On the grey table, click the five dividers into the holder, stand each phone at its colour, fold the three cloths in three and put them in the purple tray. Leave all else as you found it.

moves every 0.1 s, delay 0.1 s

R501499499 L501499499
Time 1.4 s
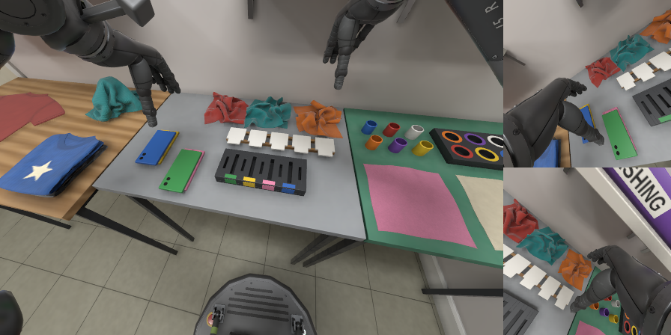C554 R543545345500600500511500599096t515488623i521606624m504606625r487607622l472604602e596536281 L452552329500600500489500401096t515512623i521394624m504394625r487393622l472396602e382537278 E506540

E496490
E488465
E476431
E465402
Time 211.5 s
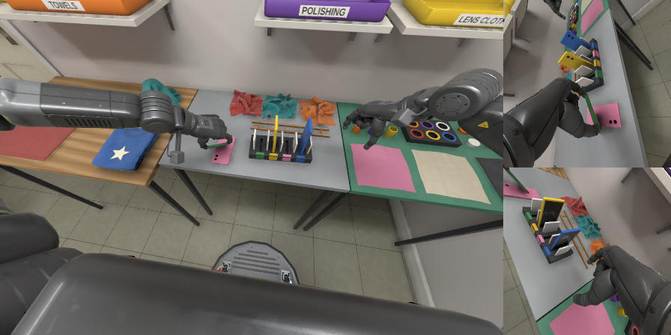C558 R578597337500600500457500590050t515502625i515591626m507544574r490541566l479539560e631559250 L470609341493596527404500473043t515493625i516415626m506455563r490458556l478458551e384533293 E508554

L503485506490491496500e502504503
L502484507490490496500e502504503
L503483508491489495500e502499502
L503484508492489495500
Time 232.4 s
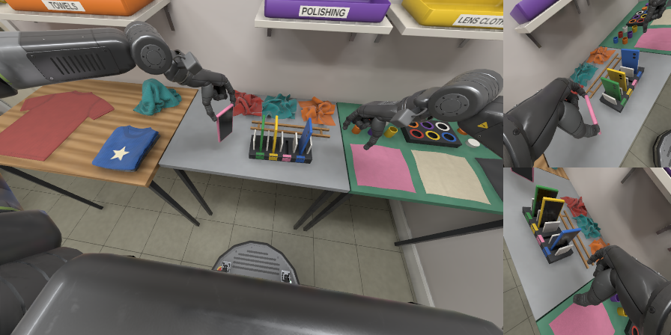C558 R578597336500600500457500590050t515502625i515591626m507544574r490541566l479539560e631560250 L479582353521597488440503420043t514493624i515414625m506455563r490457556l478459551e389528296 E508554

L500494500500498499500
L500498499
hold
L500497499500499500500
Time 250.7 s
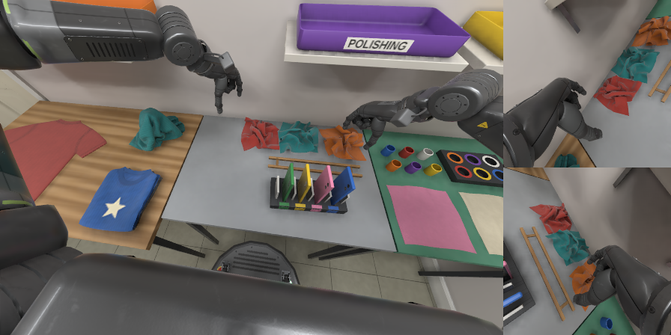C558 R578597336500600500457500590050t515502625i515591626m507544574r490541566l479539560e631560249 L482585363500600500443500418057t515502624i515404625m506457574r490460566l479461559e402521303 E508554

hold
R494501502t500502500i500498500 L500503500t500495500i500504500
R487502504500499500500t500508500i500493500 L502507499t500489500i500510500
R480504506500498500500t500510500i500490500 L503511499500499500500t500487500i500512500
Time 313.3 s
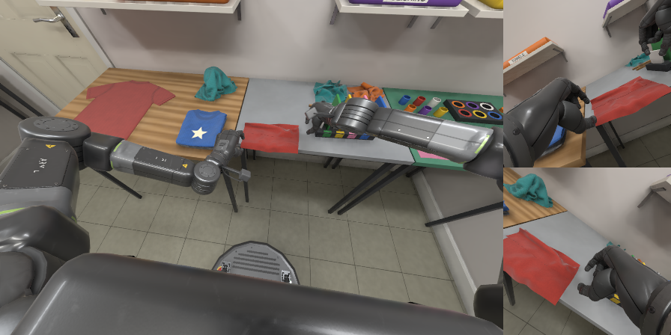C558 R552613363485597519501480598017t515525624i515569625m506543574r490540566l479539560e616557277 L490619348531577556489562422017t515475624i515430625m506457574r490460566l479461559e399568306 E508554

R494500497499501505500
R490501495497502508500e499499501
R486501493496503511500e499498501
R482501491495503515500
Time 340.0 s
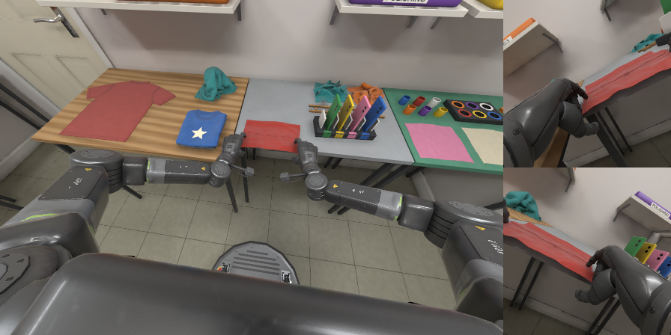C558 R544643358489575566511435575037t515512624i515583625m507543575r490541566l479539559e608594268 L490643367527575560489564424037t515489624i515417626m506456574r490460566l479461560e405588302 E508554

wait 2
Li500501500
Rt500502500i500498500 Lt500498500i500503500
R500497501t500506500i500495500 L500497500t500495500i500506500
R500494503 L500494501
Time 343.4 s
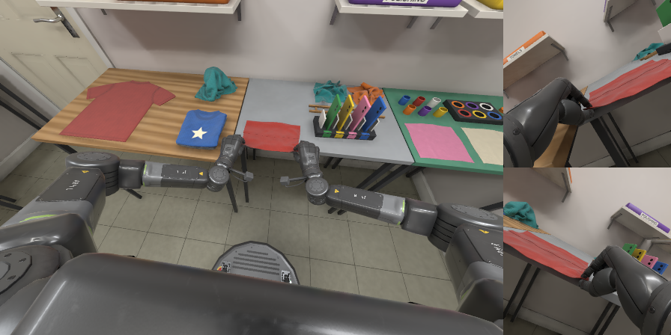C558 R544638356490569572511429570000t515533625i517548624m507543575r490540566l478539559e610594266 L490638364527570566490571430000t515461625i516446626m506456574r490460566l479461560e404589300 E508554

R500500501t500494499i498522498 Lt501486495m500500497r500500497l501499497
R500498502i498513499 Lm500500497r500500497l501500497
R500497502i499503501 Lm500500497
R500496502i500497501 Lm500500497r500500497l500500498
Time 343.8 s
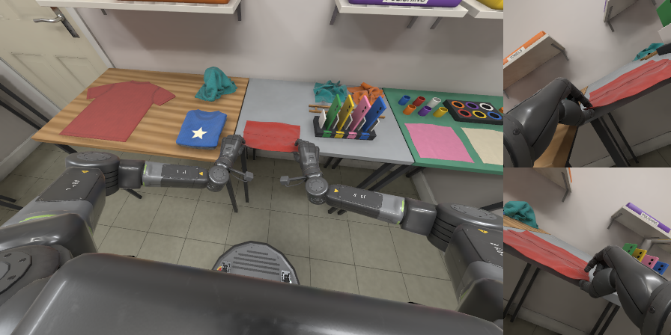C558 R544638356490569572511429570010t515531624i515568624m507544575r490540566l478539559e609594266 L490638364527570566490571430000t516461625i517446626m507456570r490460562l479460556e404589300 E508554

R500496502i500496501 Lm500500497l500500498
R500497502 Lm500500497r500499497l500500498
Lm500500497l500499498
hold
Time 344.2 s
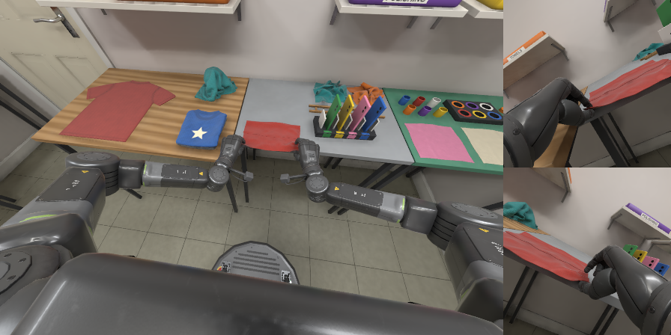C558 R544637358490569572511429569011t515529624i515565625m507543575r490540566l478539559e609594267 L490638364527570566490571430000t516461625i517446626m507456566r491460559l479461553e404589300 E508554

R500498499 Lm500499498r499499499
Ll500499499
Lr499499499
Lr500499499l500499499
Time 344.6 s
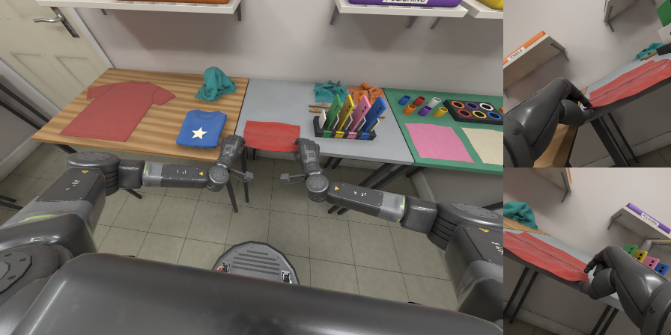C558 R544637358490569572511429570010t515529624i515565625m507543575r490540566l478539559e609593267 L490638364527570566490571430000t516461625i517446626m507455563r490458556l478459551e404589300 E508554

R500500499t500504500i501495500
R500500498 Lr500499499
R499501497t500504500i501495500
R499501497t500504500i500495500
R499501497t500504500i500495500
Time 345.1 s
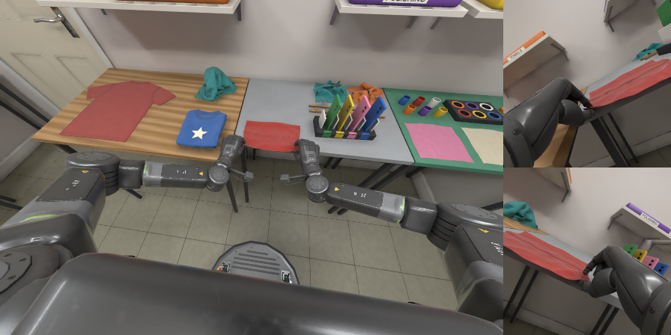C558 R544637357490569572511429570003t515534624i516559626m507543575r490540566l478539559e609594266 L490638364527570566490571430000t516461625i517446626m507455563r490457556l478458551e404589300 E508554

R500500497t500504500i500495500
R500500497t500504500i501494500
R500500497t500504500i501494499
Rt500504500i501494499
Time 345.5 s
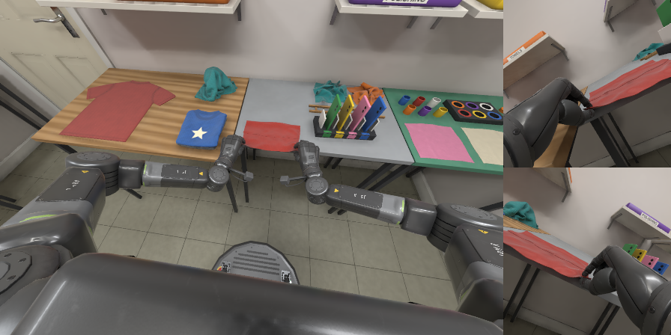C558 R544638356490569572511429569000t515537625i516553626m507543575r490540566l478539559e609594266 L490638364527570566490571430000t516461625i517446626m507455563r490457556l478458551e404589300 E508554

Rt500505500i501494498
R500500499t500506500
Rt500508499i500498499
Rt501507497i501494498m500500499r500500499
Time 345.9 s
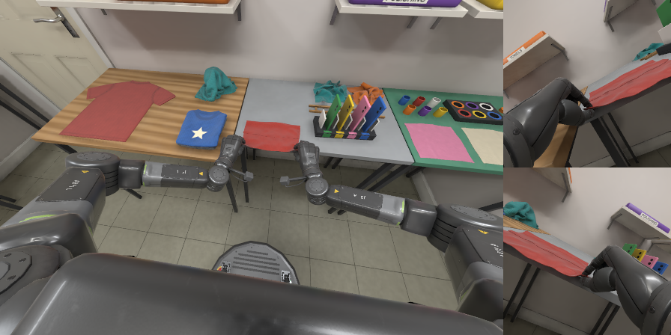C558 R544638356490569572511429569000t515539626i516554626m507544575r490540566l478539559e609594266 L490638364527570566490571430000t516461625i517446626m507455563r490457556l478458551e404589300 E508554

Rt501510496i502489497m500500497r500500497l501501498
Rt502514495i503484495
Rm500500497r500500497l501500497
Rt501514495m500500497r500500497l500500498
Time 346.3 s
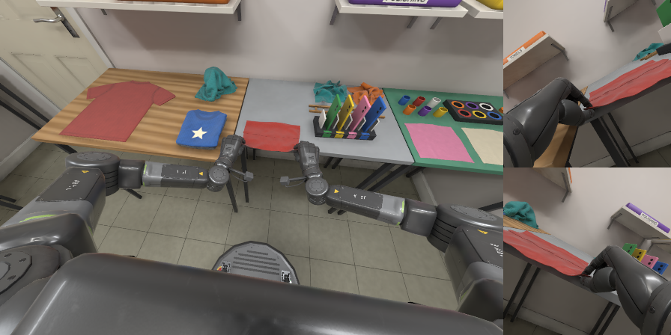C558 R544638356490569572511429569000t515539625i518553626m507544572r490540564l479540558e609594266 L490638364527570566490571430000t516461625i517446626m507455563r490457556l478458551e404589300 E508554

R499500500m500500497r500500497l500500498
Rm500500497r500500497l500500498
Rm500500497r500500497l500501498
Rm500500497l500501498
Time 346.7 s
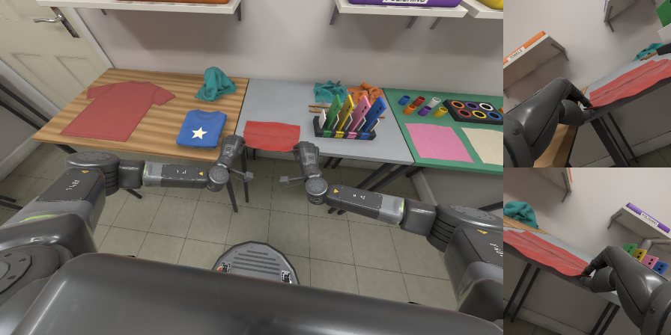C558 R544638356490569572511429569000t516539625i518553626m507544568r490540560l479540555e609594266 L490638364527570566490571430000t516461625i517446626m507455563r490457556l478458551e404589300 E508554

Rm500500497r500501497l500501498
R500499499m500500497l500501498
R500498498l500501498 L499498498
R500496496m500501498r499501499e503496501 L499496496
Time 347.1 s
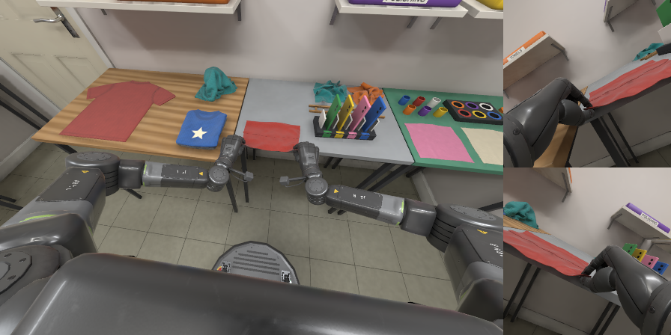C558 R544638356490569572511429570000t515539625i518553626m507544564r490541557l478541552e609594266 L490638364527570566490571430000t516461625i517446626m507455563r490457556l478458551e404589300 E508554

R500493493 L498493493
R500491491500500500500m500501499r499501499 L498491491
R500492488r500502499 L497491489500500500500
R499492487499500500500 L497493487499500500500
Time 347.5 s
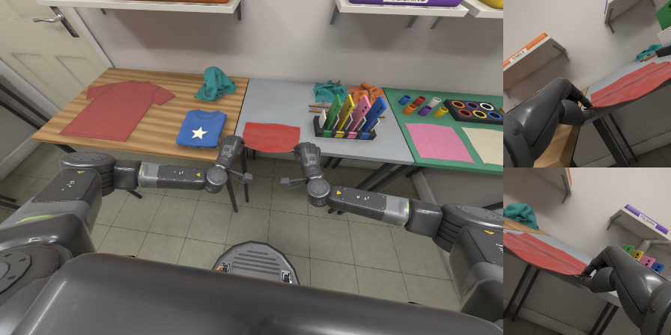C558 R544635352490569572511429570000t515539625i518553626m507545563r490542556l478542551e612593264 L489635360527570566490570430000t516461625i517447626m507455563r490457556l478458551e401588299 E508554

R498493486 L498494486
R498494486498500500500 L498494486498500500500e495496499
R498495486 L498494486e496495500
R498494486498500500500 L498494487499500501500
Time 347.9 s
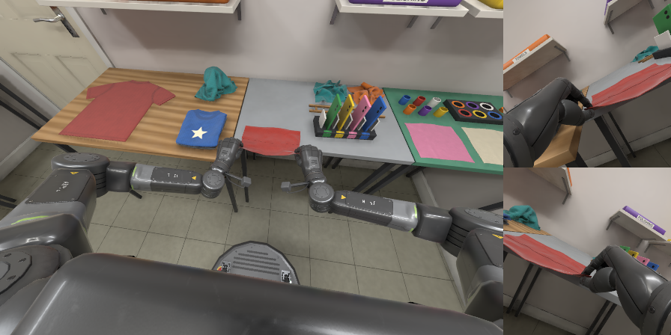C558 R543633346490571570511431571000t515539625i518553626m507545563r490543556l478542551e614592262 L488633354527571564490569428000t516461625i517447626m507455563r490457556l478458551e399586298 E508554

R498495486 L498495487498500501500
R499495488499500500500 L499496488
R499496491 L499496490
R498497493499500501500e502497500 L499497493499500500500
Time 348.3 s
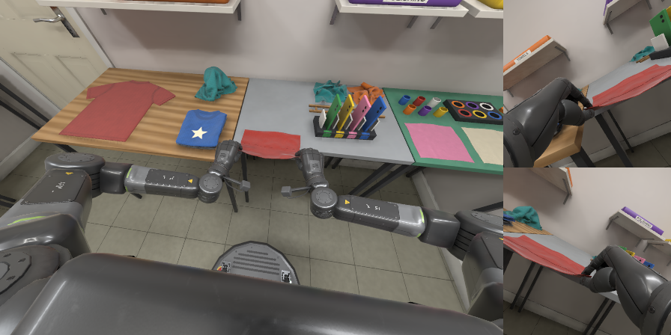C558 R543631342490572569511432573000t515539625i518553626m507545563r490543556l478542551e615592261 L487631350527573563489567427000t516461625i517447626m507455563r490457556l478458551e397586297 E508554

L500498496
R500499498
hold
hold
hold
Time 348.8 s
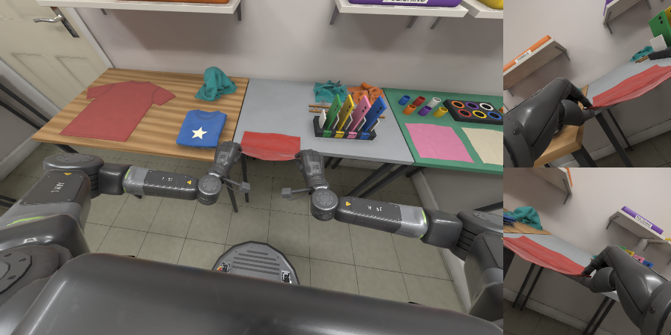C558 R542631340489572568511433573000t515539625i518553626m507545563r490543556l478542551e615591261 L487631348527573562489567426000t516461625i517447626m507455563r490457556l478458551e397586297 E508554

R500495501497500500500 L499496499498500500500
R500492503494500501500 L499493499495500501500
R501488505491500501500 L500490501492500501500
R502487507488500501500 L501489504490500501500
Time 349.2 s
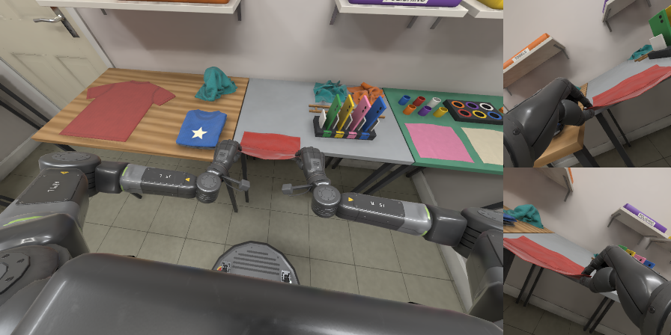C558 R542629341489576564512437577000t515539625i518553626m507545563r490543556l478542551e616590262 L487630348526577559488563423000t516461625i517447626m507455563r490457556l478458551e396584297 E508554

R502487512486500502500 L501487510487500502500
R502488515484500502500 L502487515485500502500
R502489516484500502500e500475518 L503488518484500502500e504475514
R502491516483500502500 L503491518483500503500e507474515
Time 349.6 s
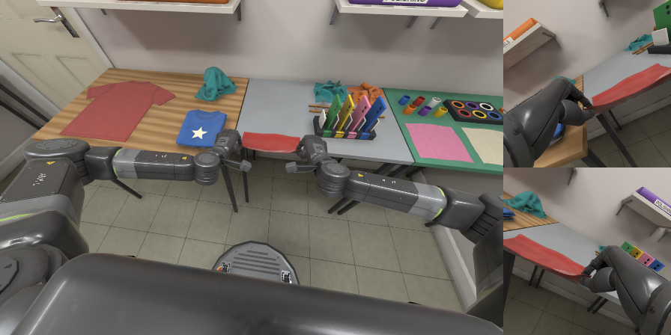C558 R543625346486588546514456589000t515539625i518552626m507545563r490543556l478542551e617582266 L487625353524587542487546412000t516461625i517447626m507455563r490457556l478458551e396577300 E508554

R502494516483500500500 L502493518483500503500e508476514
R502496515483501499500 L502495517483500502500e508479512
R502497515483501499500 L502497516483500501500e510480512
R501497515483501499500 L502497515483500501500e511482511
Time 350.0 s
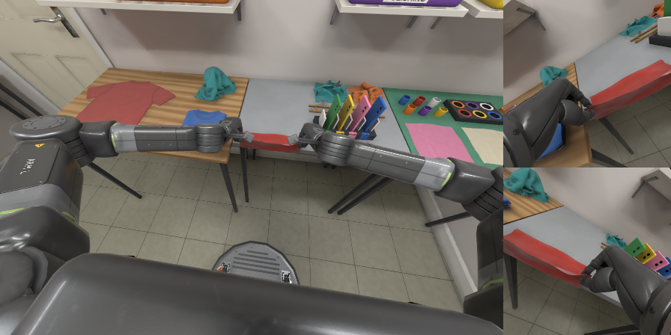C558 R544623353486597520514482597000t515539625i518552626m507545563r490543556l478542551e614570276 L489623360521597516486519403000t516461625i517447626m507455563r490457556l478458551e400565307 E508554

R501500514483500498500 L501499515483500501500e513485511
R501501514483500498500 L502501515483500501500
R502502514483500498500 L502503515482500501500
R502503514483500498500 L502503514483500500500
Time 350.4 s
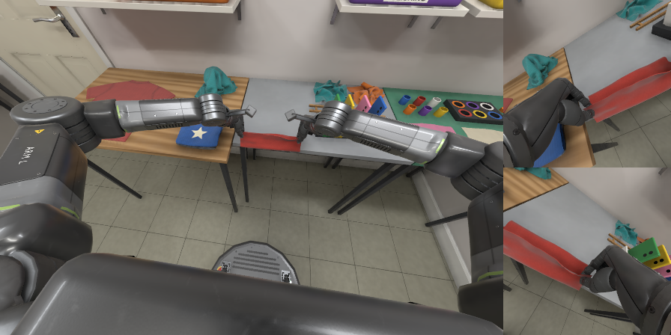C558 R545624359489599494515507599000t515539625i518552626m507545563r490543556l478542551e607565285 L489624366519598491485493401000t516461625i517447626m507455563r490457556l478458551e406560312 E508554

R501505514483500498500 L502504514483499500500
R501506514484500499500 L502507513483499501500
R502507514484500500500 L502508514483500502500
R502509513484500501500 L502510513484500502500
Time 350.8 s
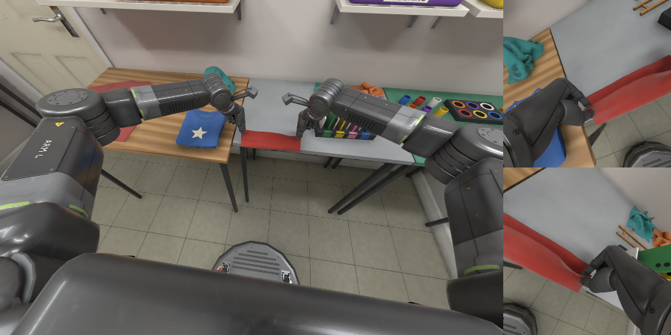C558 R546627364490595469514532594000t515539625i518552626m507545563r490543556l478542551e596564293 L490627372517592466486468406000t516461625i517447626m507455563r490457556l478458551e417560316 E508554

R502510511486500502500 L502510511485500502500
R502511509488500502500 L501510509487500502500
R502509507490500501500 L501509507490500502500
R501507505493500501500 L501508504493500501500
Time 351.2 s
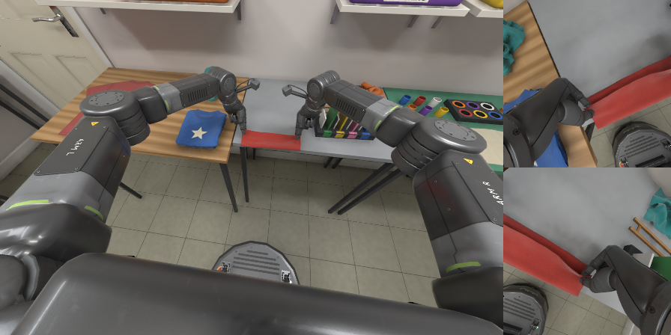C558 R546631368487587451513550586000t515539625i518552626m507545563r490543556l478542551e582566298 L491631376515584448487450415000t516461625i517447626m507455563r490457556l478458551e431564319 E508554

R501503502497500500500
hold
hold
R500499499
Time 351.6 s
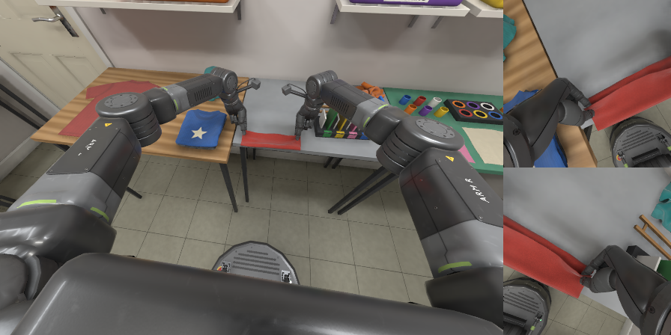C558 R546632368487585449513553584000t515539625i518552626m507545563r490543556l478542551e579567299 L491632376515583446487447416000t516461625i517447626m507455563r490457556l478458551e433565319 E508554

hold
hold
hold
L500499499
R500501499 L500501500
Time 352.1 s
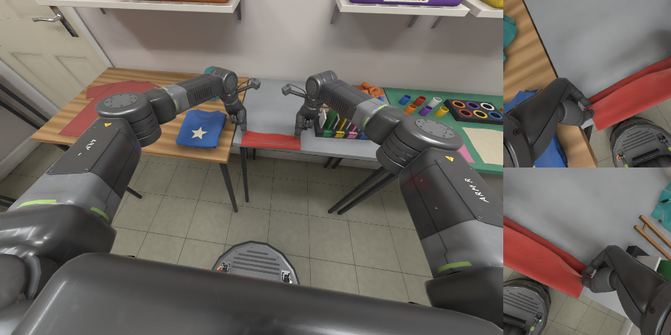C558 R546632368487585449513552584000t515539625i518552626m507545563r490543556l478542551e579567299 L491632376515583446487447416000t516461625i517447626m507455563r490457556l478458551e433565319 E508554

R501503500 L500504501
R500505501 L501505500
R500504500 L500504500
R500502497 L500501498
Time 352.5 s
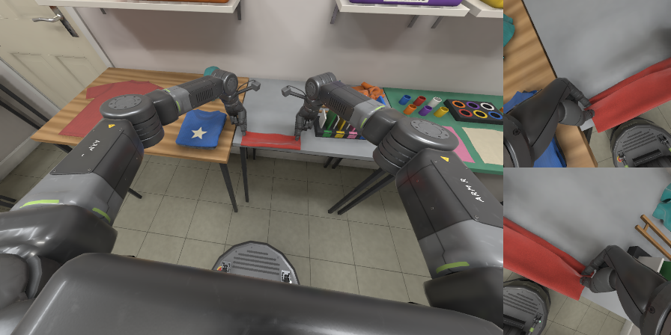C558 R546634369487585449513552584000t515539625i518552626m507545563r490543556l478542551e578567300 L491635377515583446487447416000t516461625i517447626m507455563r490457556l478458551e435566319 E508554

R500500494 L500499495500500500500
R499499492 L500498494
R499498492 L499499494
R500499493 L499499495
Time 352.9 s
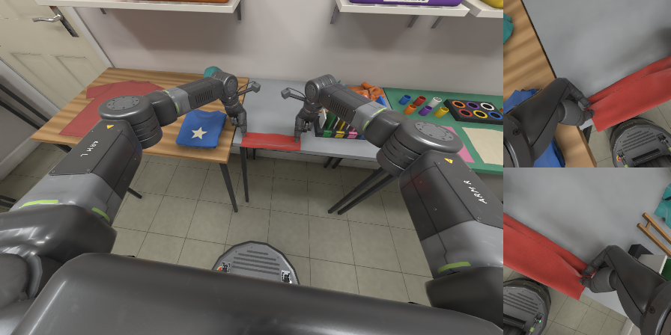C558 R546635367487585449513552584000t515539625i518552626m507545563r490543556l478542551e581568299 L491635375515583446487447416000t516461625i517447626m507455563r490457556l478458551e433566319 E508554

R500499495 L499499497
hold
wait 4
R500498498
hold
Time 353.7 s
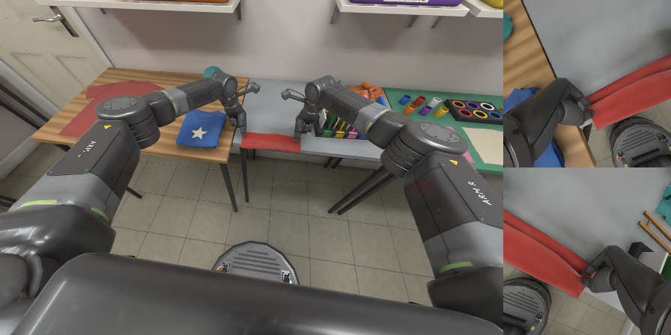C558 R546635366487585449513552584000t515539625i518552626m507545563r490543556l478542551e582568298 L491635375515583446487447416000t516461625i517447626m507455563r490457556l478458551e432566319 E508554

hold
hold
R500496501 L500496501
R501494504 L501494503
R501494507 L501493504
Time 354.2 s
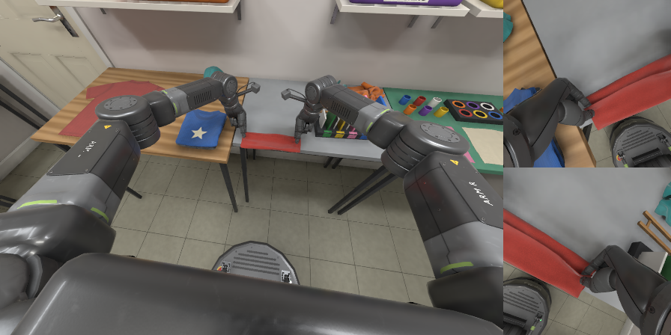C558 R546634366487585449513552584000t515539625i518552626m507545563r490543556l478542551e582568298 L491635375515583446487447416000t516461625i517447626m507455563r490457556l478458551e432566319 E508554

R501496508 L501496504
R501497507 L500498505
R501499505 L500500504
R501502503 L501502503
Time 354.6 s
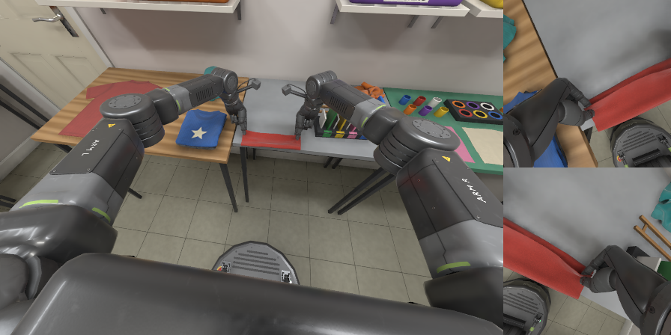C558 R547633369487585449513552584000t515539625i518552626m507545563r490543556l478542551e577567300 L491633377515583446487447416000t516461625i517447626m507455563r490457556l478458551e435566319 E508554

R500504501 L501503501
R500504500 L500504500
R500504499 L500504499
L500502499
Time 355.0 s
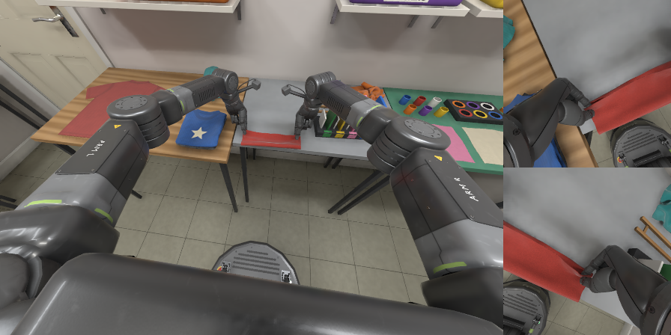C558 R547635371487585449513552584000t515539625i518552626m507545563r490543556l478542551e575568300 L491635379515583446487447416000t516461625i517447626m507455563r490457556l478458551e438567319 E508554

hold
hold
R500500498
R500500497 L499500497
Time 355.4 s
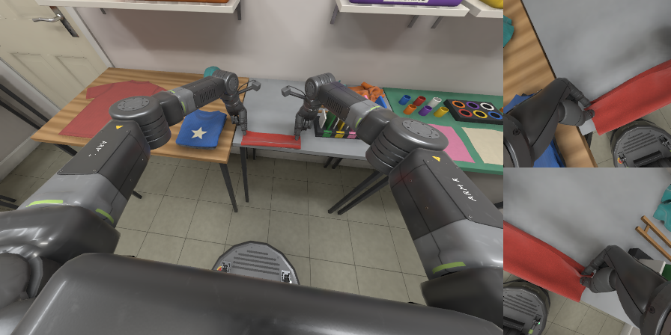C558 R547635371487585449513552584000t515539625i518552626m507545563r490543556l478542551e574568300 L491636379515583446487447416000t516461625i517447626m507455563r490457556l478458551e438567319 E508554

R500500494 L499500495e498497501
R500500492 L499499494
R499500492 L499499493
R499499492e507498499 L499500493
